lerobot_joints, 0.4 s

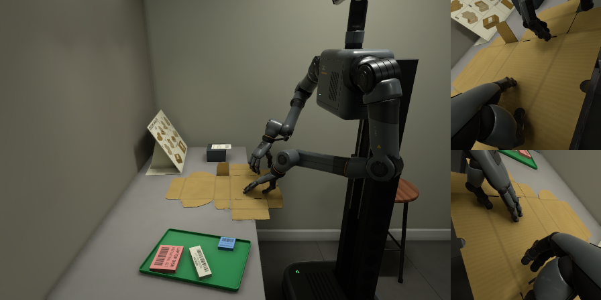R joints -5 65 -55 125 8 -44 44, 343 -190 869, -12 -7 -99, 87 47 -14, 62, tips 17 7 124, 27 86 125, 6 86 125, -16 87 121. L joints -10 18 -51 104 -6 -55 18, 356 8 821, -8 7 -99, -81 58 11, 62, tips 24 -71 102, 33 -143 96, 6 -155 98, -22 -144 97. Torso joints 816. Base. Camera 594 1113 1462, -4 -94 -35, -100 5 -2
{"right_j1.pos": -4.6, "right_j2.pos": 65.1, "right_j3.pos": -55.1, "right_j4.pos": 125.3, "right_j5.pos": 8.4, "right_j6.pos": -43.6, "right_j7.pos": 44.0, "right_grip.pos": 65, "right_thumb_x.pos": 17.0, "right_thumb_y.pos": 7.4, "right_thumb_z.pos": 123.6, "right_index_x.pos": 27.1, "right_index_y.pos": 86.0, "right_index_z.pos": 124.7, "right_middle_x.pos": 5.6, "right_middle_y.pos": 86.4, "right_middle_z.pos": 124.8, "right_ring_x.pos": -16.1, "right_ring_y.pos": 86.5, "right_ring_z.pos": 121.1, "left_j1.pos": -10.0, "left_j2.pos": 17.6, "left_j3.pos": -51.5, "left_j4.pos": 104.3, "left_j5.pos": -6.2, "left_j6.pos": -54.8, "left_j7.pos": 17.9, "left_grip.pos": 64, "left_thumb_x.pos": 23.8, "left_thumb_y.pos": -70.8, "left_thumb_z.pos": 102.3, "left_index_x.pos": 33.3, "left_index_y.pos": -142.7, "left_index_z.pos": 96.3, "left_middle_x.pos": 5.6, "left_middle_y.pos": -155.1, "left_middle_z.pos": 98.4, "left_ring_x.pos": -21.9, "left_ring_y.pos": -144.3, "left_ring_z.pos": 97.4, "t1.pos": 815.8, "forward.pos": 0.0, "left.pos": 0.0, "turn_left.pos": 0.0}

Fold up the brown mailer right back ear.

{"right_j1.pos": -4.1, "right_j2.pos": 65.0, "right_j3.pos": -55.1, "right_j4.pos": 124.9, "right_j5.pos": 9.0, "right_j6.pos": -43.4, "right_j7.pos": 43.8, "right_grip.pos": 64, "right_thumb_x.pos": 17.0, "right_thumb_y.pos": 14.9, "right_thumb_z.pos": 123.6, "right_index_x.pos": 27.1, "right_index_y.pos": 87.6, "right_index_z.pos": 125.2, "right_middle_x.pos": 5.6, "right_middle_y.pos": 93.3, "right_middle_z.pos": 124.8, "right_ring_x.pos": -16.8, "right_ring_y.pos": 91.9, "right_ring_z.pos": 120.6, "left_j1.pos": -8.8, "left_j2.pos": 17.2, "left_j3.pos": -51.6, "left_j4.pos": 103.1, "left_j5.pos": -4.7, "left_j6.pos": -57.0, "left_j7.pos": 17.4, "left_grip.pos": 62, "left_thumb_x.pos": 23.6, "left_thumb_y.pos": -69.6, "left_thumb_z.pos": 103.9, "left_index_x.pos": 32.9, "left_index_y.pos": -141.7, "left_index_z.pos": 97.1, "left_middle_x.pos": 5.6, "left_middle_y.pos": -147.9, "left_middle_z.pos": 106.4, "left_ring_x.pos": -22.0, "left_ring_y.pos": -144.0, "left_ring_z.pos": 96.8, "t1.pos": 815.4, "forward.pos": 0.0, "left.pos": 0.0, "turn_left.pos": 0.0}
